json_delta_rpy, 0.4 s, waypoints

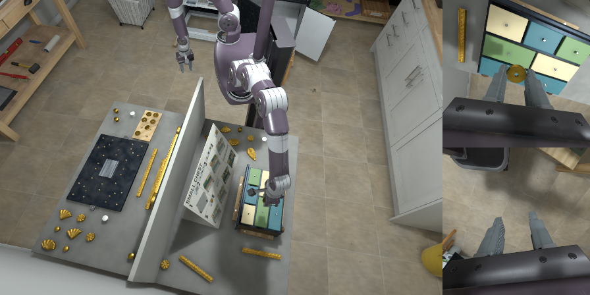R 300 -234 149, 1 0 -100, 96 27 1, 43. L 20 669 228, 1 -1 -100, -21 -98 1, 32. Base. Camera 289 955 1255, -10 -48 -87, -99 15 3

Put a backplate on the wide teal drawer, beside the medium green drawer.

{"right": {"position": {"x": -0.2, "y": 0.1, "z": 0.0}}, "left": {"position": {"x": -56.7, "y": 42.5, "z": -56.9}, "rotation": {"roll": 0.4, "pitch": 0.6, "yaw": 5.9}, "grip": 0.29}}
